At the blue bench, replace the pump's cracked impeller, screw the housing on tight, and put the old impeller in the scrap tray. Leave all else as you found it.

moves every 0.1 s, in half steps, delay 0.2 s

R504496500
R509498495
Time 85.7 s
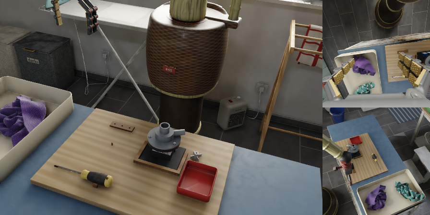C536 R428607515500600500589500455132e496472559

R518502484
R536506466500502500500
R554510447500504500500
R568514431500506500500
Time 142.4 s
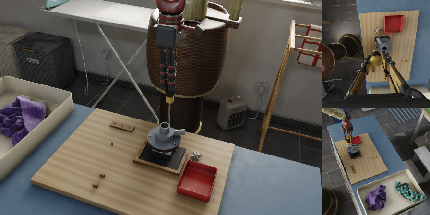C536 R509617448506600499497499400031e523480527

R502504496500380504500
R504504498498378504500
R504504500498378502500
R506504503498380502500
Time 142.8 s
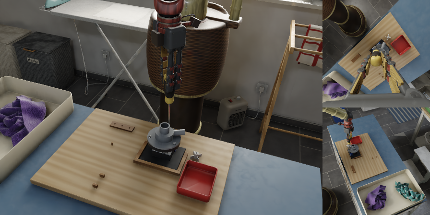C536 R510617446504600503568499427031e523482524

R506504503498380502500
R508504503500378502500
R508504505500378502500
R507504511498380502500
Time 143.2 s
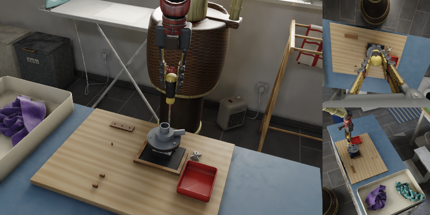C536 R511617446501600504600499507031e525482523

R503504510498380500500
R501504510500378500500
R503504510500378502500
R501504510500378502500
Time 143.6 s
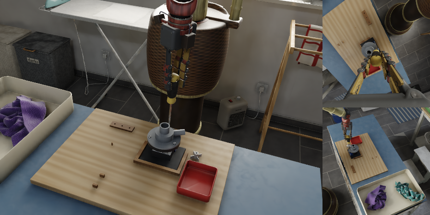C536 R513617446498600502556499583031e526481525

R499504514498380502500
R496504516498382502500
R495504514498384502500
R493504509500384502500
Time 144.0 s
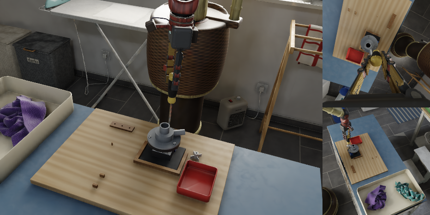C536 R513617448497600499471500596031e527479528

R491504507500388502500
R494504503500424502500
R496504504500468502500
Re501494486
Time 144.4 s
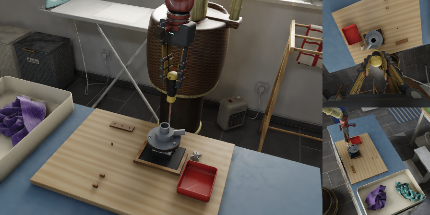C536 R512617449499600497410501544031e526479529

hold
hold
R498492504
R498482502500508502500
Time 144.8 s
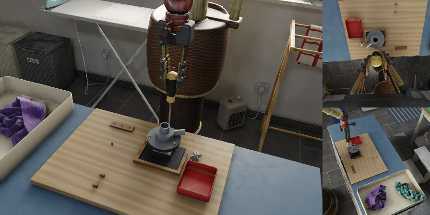C536 R512617449499600497408500538031e526478529

R498482502500548500500
R504488502500590500500
R504494502500612500500
R502496496502618500500
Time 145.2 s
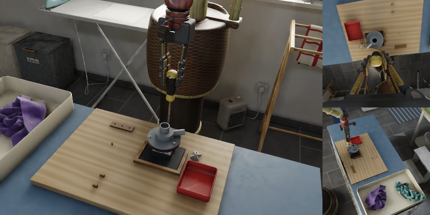C536 R511615449498600497420500559031e526477530

R502498498500618500500
R500498498500618500500
R498494498500620500500
R494494499500620498500
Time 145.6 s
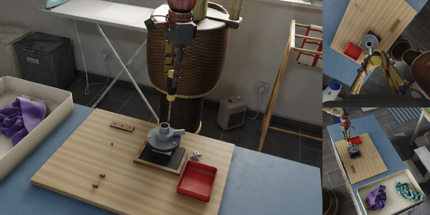C536 R512615448496600500494500600031e527478527

R496496500500620500500
R496498500500620500500
R496496500500620500500
R496496502500620500500
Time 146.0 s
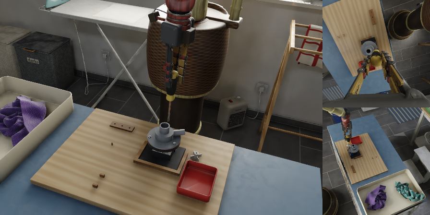C536 R512615446499600503582499558031e526480526

R494496503500618500500
R493496505500618500500
R495496506500620500500
R495496508500620500500
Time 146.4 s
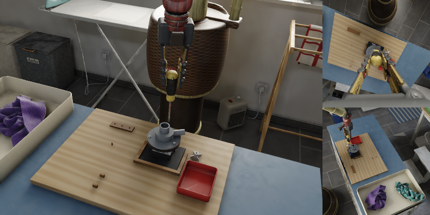C536 R511615446501600503596499473031e524480525

R497496508500620500500
R497496508500620500500
R497496506500620500500
R499496506500618500500
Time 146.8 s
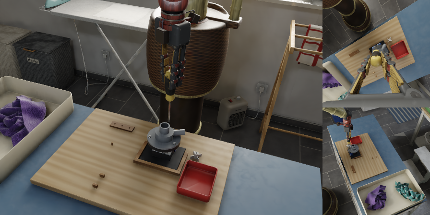C536 R510615447503600501548500412031e524479527

R499496508500618500500
R501496508500614500500
R501496510498576500500
hold
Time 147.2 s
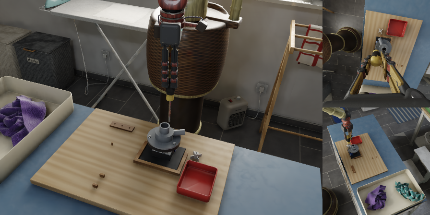C536 R510615448503600498453500412031e524478529

R500496504500504500500
hold
hold
hold
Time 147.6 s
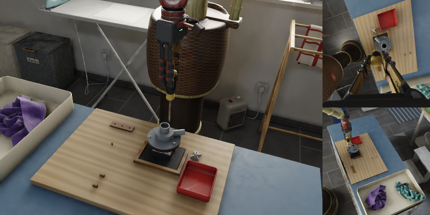C536 R510615449503600497442499418031e524478529

hold
R500496504500502500500
R500496504
hold
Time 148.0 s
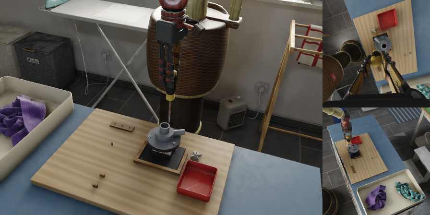C536 R510615448503600498442500418031e524478529

hold
R498508502
R498516502500492500500
R496512502500450500500
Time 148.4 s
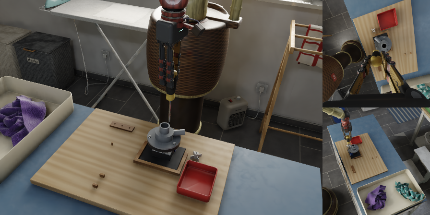C536 R510616448502600498442500419031e524478529

R494504503498404500500
R494504501498384500500
R492502497500380500500
R496502496500380502500
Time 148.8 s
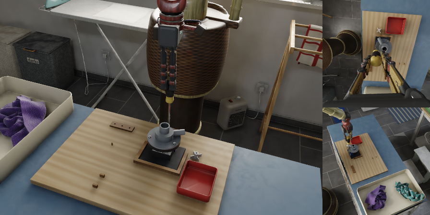C536 R509617448504600499508499400031e523480527

R500502496500380502500
R506502499498380504500
R504502498498380502500
R504502500498380500500
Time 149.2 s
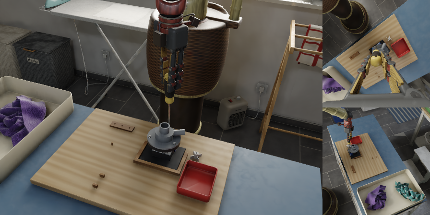C536 R510617446503600503576499435031e523481524

R504502502498380500500
R510502505498378502500
R509502507498378502500
R505502509498380500500
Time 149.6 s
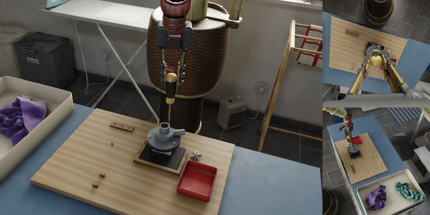C536 R511617446500600504598499519031e525481524

R505504507500380500500
R505504509500380500500
R503504510500378500500
R501504514498378500500
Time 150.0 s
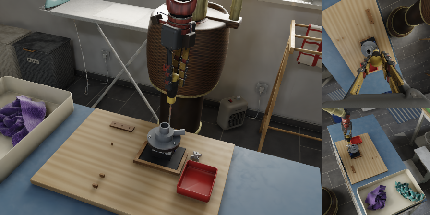C536 R513617447497600502537499593031e526480525

R500504516498380500500
R499504514500380500500
R497504510502380500500
R493504507502382500500
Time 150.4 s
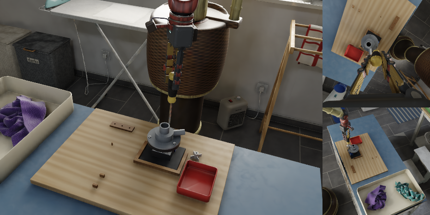C536 R513617448497600498460501591031e527479528

R491504509500390500500
R493502507500428500500
R499504506500472502500
hold
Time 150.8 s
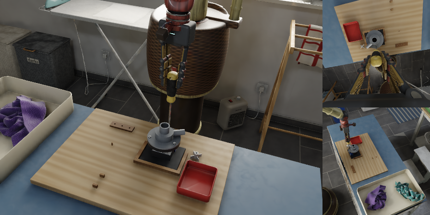C536 R512617449499600497408501540031e526478529

hold
R497494506
R498484504
R500470502500508500500
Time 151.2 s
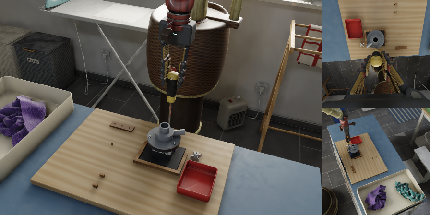C536 R512617449498600497408500538031e526478529

R502464502500520500500
R504468498500552498500
R511478495500586498500
R513484487502606498500
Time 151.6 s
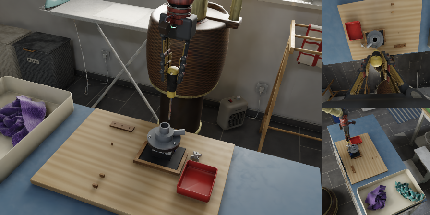C536 R512611449498600497417500556031e527476532

R516486486502612500500
R513488487500612500500
R511490491498612500500
R507492493498612498500
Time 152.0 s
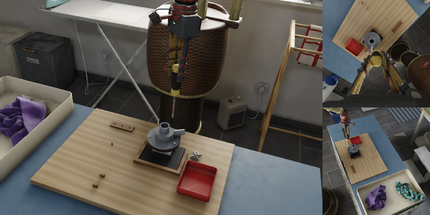C536 R516609445497600500494499600031e528477529

R505494488500612498500
R507498489500612500500
R505498486500612500500
R505498486500612500500
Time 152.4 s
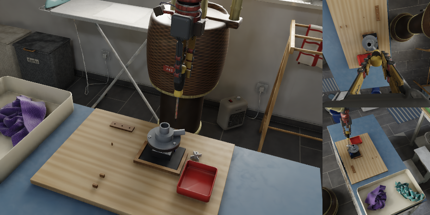C536 R518608442498600502570500571031e529478527

R499496488500612498500
R501494488500612500500
R499496490500612500500
R499496488500612500500
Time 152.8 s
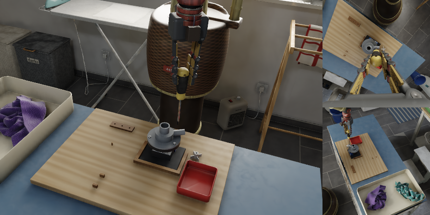C536 R518608438500600503600500495031e528480524

R497494488500614500500
R497494490500612500500
R497498492500612500500
R497498494498612500500
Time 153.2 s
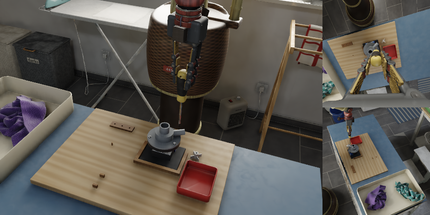C536 R518608435502600502571500429031e528481522

R495496493498612500500
R495494491500612500500
R493496491500612498500
R495500491500612500500
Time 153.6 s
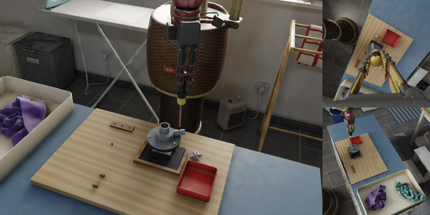C536 R517608433503600500494500400031e527482521

R495500493500614500500
R495502493500614500500
R495502493500610500500
R494502495500594500500
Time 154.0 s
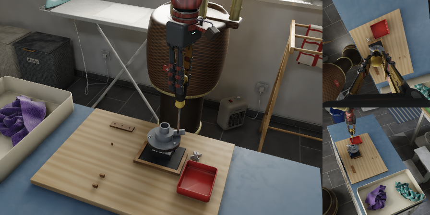C536 R516609431502600498421500439031e527483520

R494502499498572500500
R496500502498542500500
Re498502482
hold
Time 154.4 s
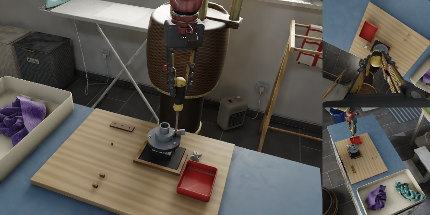C536 R515610429501600497401500489031e527483519

hold
R497516506500500500500
R497536510
R497538510
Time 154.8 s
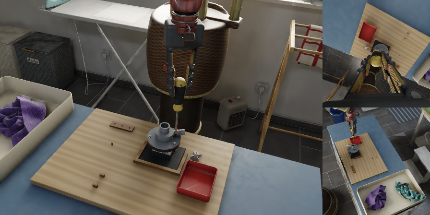C536 R515613430500600497401500489031e526483518

R498524502500492500500
R498510502500450500500
R495506506500406502500
R495504506500384502500
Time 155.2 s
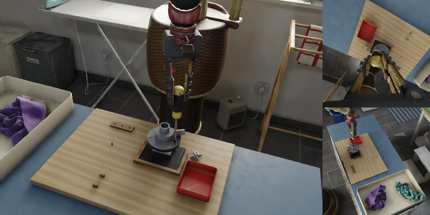C536 R515618430501600497403500474031e526486516

R489504505500380500500
R490506501502380500500
R494506499502380502500
R498504500500380504500
